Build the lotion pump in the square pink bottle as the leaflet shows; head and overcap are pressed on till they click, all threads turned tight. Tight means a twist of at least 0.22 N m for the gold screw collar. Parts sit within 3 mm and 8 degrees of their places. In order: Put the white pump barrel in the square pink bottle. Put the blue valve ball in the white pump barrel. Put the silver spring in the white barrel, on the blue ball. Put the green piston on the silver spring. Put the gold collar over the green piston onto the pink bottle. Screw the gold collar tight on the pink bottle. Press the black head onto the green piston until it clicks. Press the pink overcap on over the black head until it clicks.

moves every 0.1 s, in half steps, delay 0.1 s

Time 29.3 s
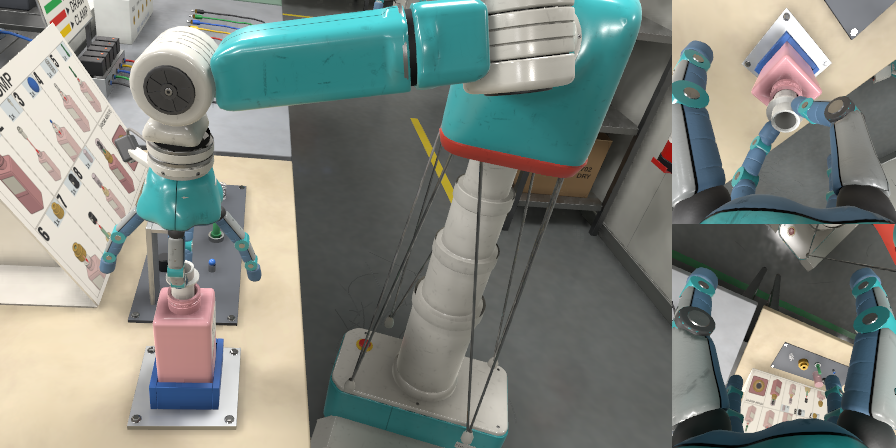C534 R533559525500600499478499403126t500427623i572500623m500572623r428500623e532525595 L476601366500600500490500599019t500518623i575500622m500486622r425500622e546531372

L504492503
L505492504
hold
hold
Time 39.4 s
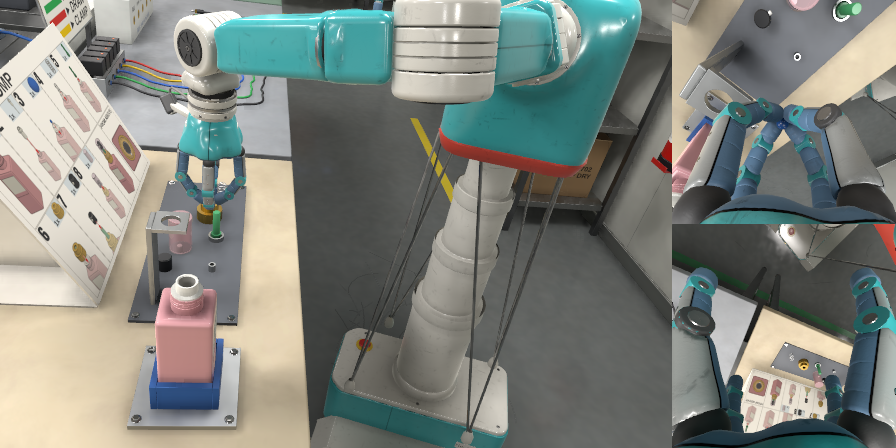C534 R533559525500600500478500403126t500427623i572500623m500572623r428500623e532525595 L474605410500600500490500599006t500508622i510500621m500489622r490500621e538534375

L508462389
L507468387
L509476386
L510484388
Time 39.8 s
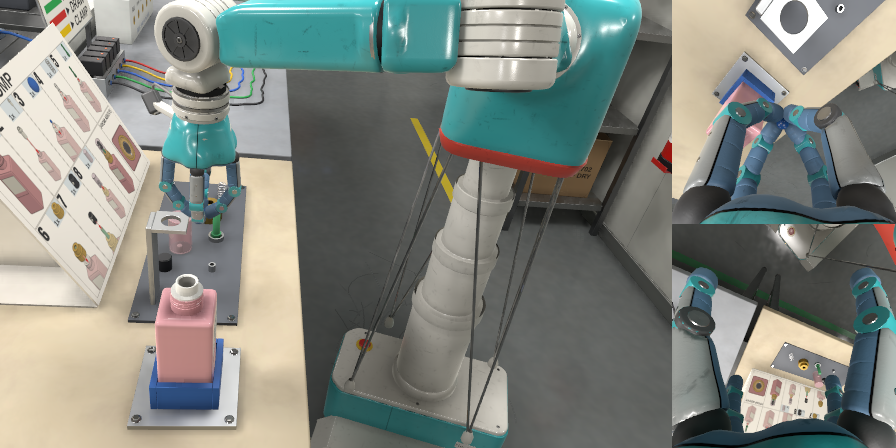C534 R533559525500600499478499403126t500427623i572500623m500572623r428500623e532525595 L476598389500600501490500599006t500508622i510500621m500489622r490500621e545531373

L507496408t500494497i493501496r508501496
L504510436498500501500
L502520465i493501496r508501496
L502526487i493501496r508501496
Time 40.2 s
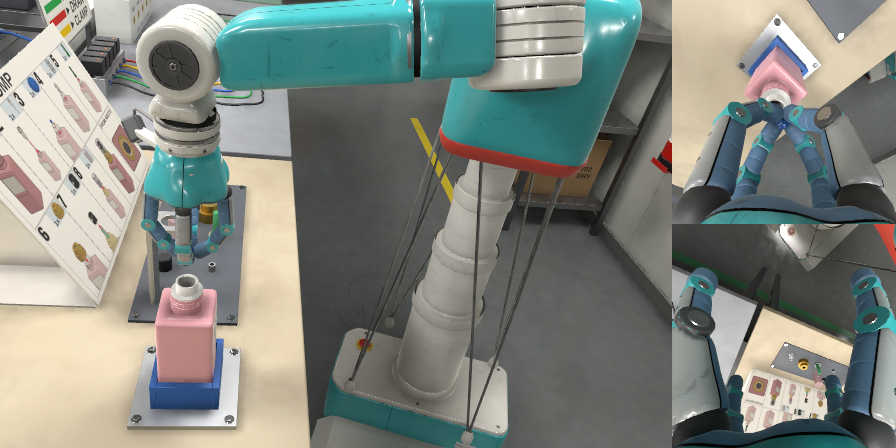C534 R533559525500600500478500403126t500427623i572500623m500572623r428500623e532525595 L477597369500600501490499599006t500508622i510500620m500489622r490500621e548530372

L502520499i493501496r508501496
L501508502i493501496r508501496
Li492501496r508501496
Li492501496r508501496
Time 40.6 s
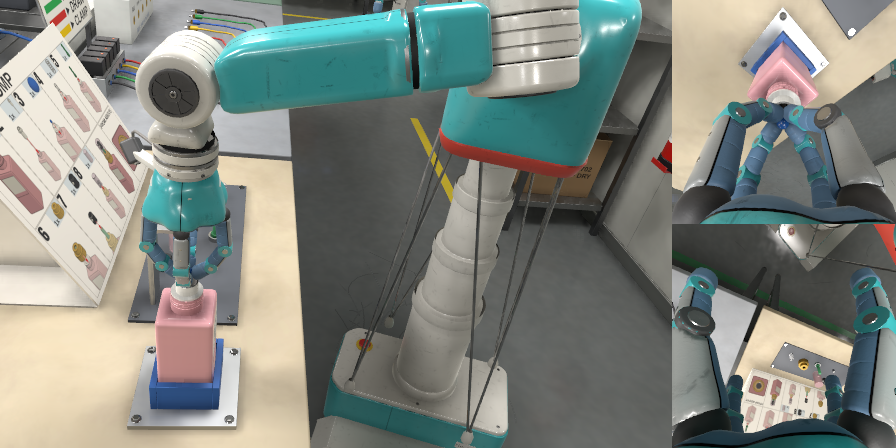C534 R533559525500600500478500403126t500427623i572500623m500572623r428500623e532525595 L477602367500600500490500599006t500508622i510500620m500489622r490500621e547531372

Li493501496m500509495r507501496
Lt500497499i497501498m500504498r503501498
Lt500501500i501500500m500499500r499500500
Lt500502500i502500500m500498500r498500500
Lt500503500i502500500m500498500r498500500
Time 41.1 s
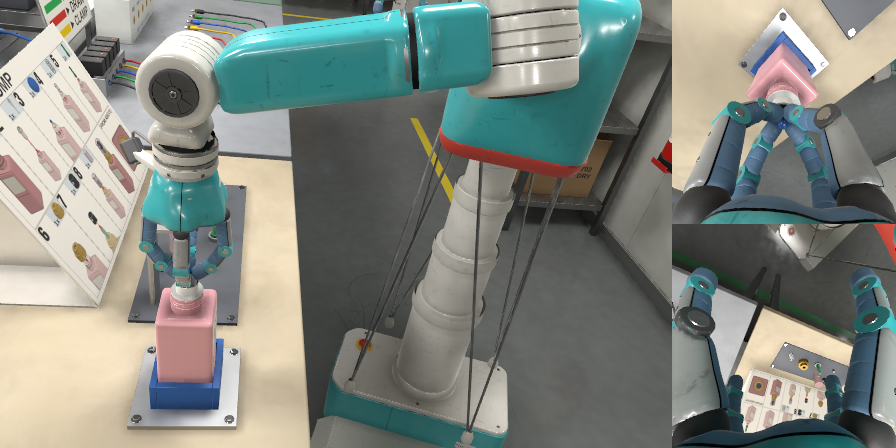C534 R533559525500600500478500403126t500427623i572500623m500572623r428500623e532525595 L477602367500600500490500599007t500509622i510500621m500488622r489500621e547531372

hold
Li501500500m500499500r499500500
L500488509t500508500i507500501m500494500r493500501
L500476525t500509501i507500502m500494501r494500502
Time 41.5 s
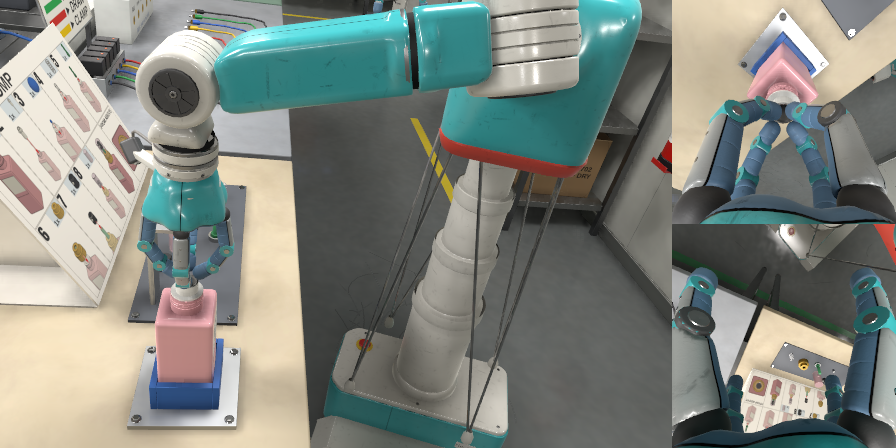C534 R533559525500600500478500403126t500427623i572500623m500572623r428500623e532525595 L477602367500600500490500599012t500511622i512500621m500486622r487500621e547531372

L497478558i507500502r494500502
L494492594m500497501
L491504617r497500501
L492512623e462510514
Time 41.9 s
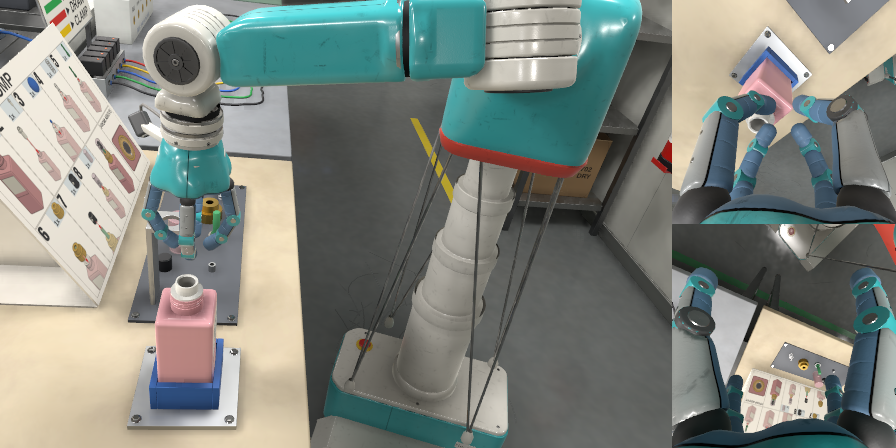C534 R533559525500600500478500403126t500427623i572500623m500572623r428500623e532525595 L476599380500600500490500599026t500520623i519500622m500481623r481500623e547531372

L492516623m500499500e453512519
L492518623e447514524
L492522623e441520530
L492522623e437528534
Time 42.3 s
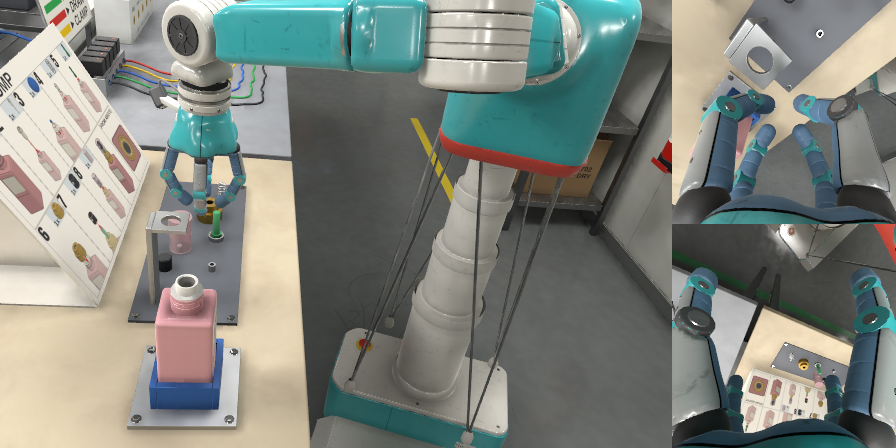C534 R533559525500600500478500403126t500427623i572500623m500572623r428500623e532526595 L473603410500600499490501599027t500520623i520500623m500480623r479500623e534535378

L491524621
L492528620
L492530620502500499500
L492532620
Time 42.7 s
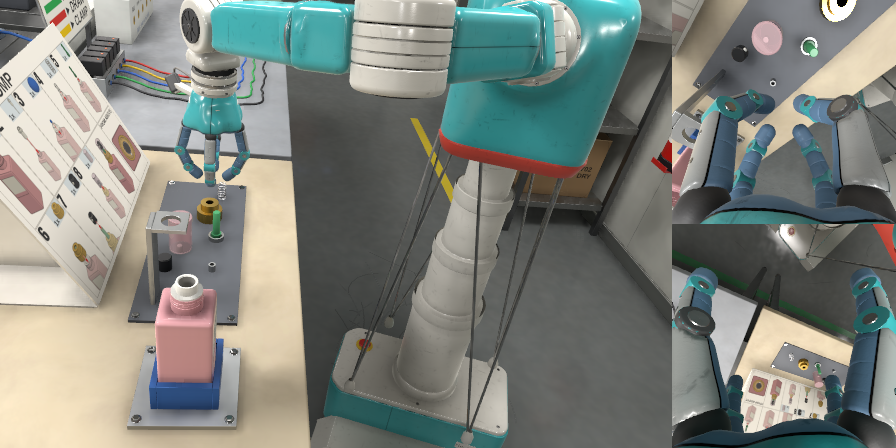C534 R533559525500600500478500403126t500427623i572500623m500572623r428500623e532525595 L471610438500600499490501599028t500520623i520500623m500479623r479500623e518542389

L491534618
L491538617
L493546609
L493552597e458536582
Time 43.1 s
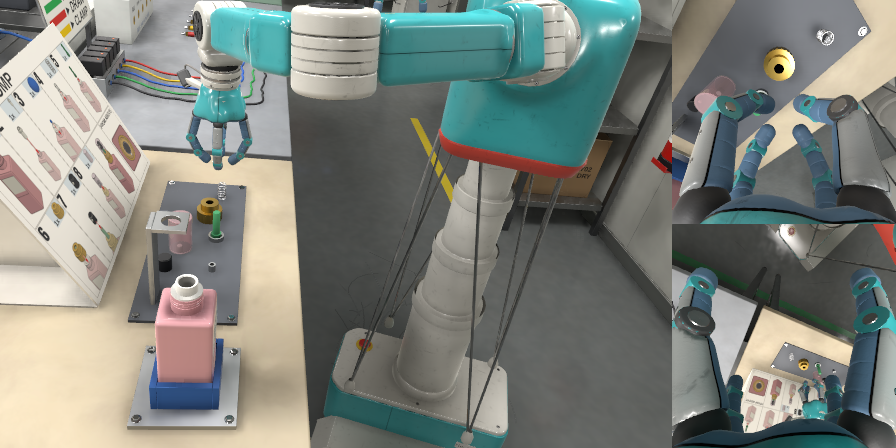C534 R533559525500600500478500403126t500427623i572500623m500572623r428500623e532525595 L469617461500600500490500599028t500520623i520500623m500479623r479500623e508549402

L497552565
L500544530
L503530505
hold
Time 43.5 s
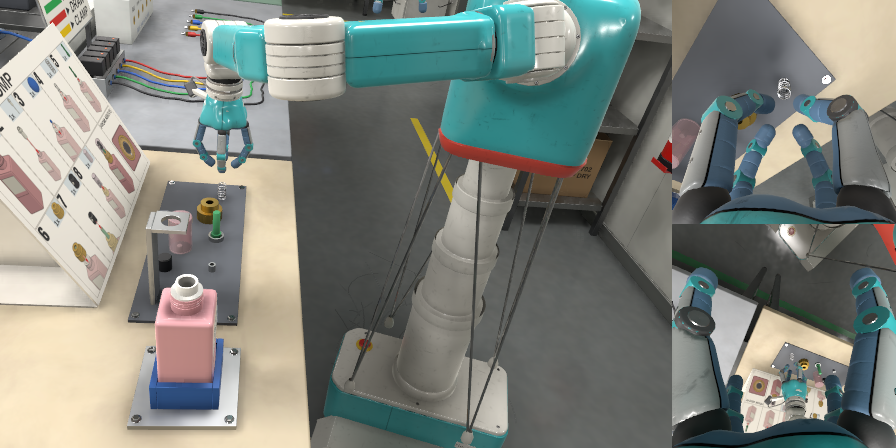C534 R532559525500600499478499403126t500427623i572500623m500572623r428500623e532525595 L468629476500600500490500599028t500520623i520500623m500479623r479500623e502556415

hold
hold
hold
hold
hold
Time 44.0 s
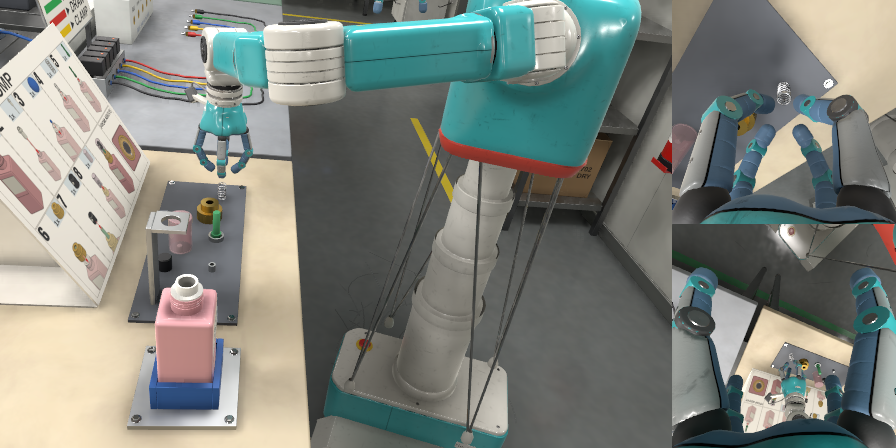C534 R533559525500600500478500403126t500427623i572500623m500572623r428500623e532525595 L468630476500600500490500599028t500520623i520500623m500479623r479500623e502557415

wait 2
L500510500
L500524500
L502532499
L502534499
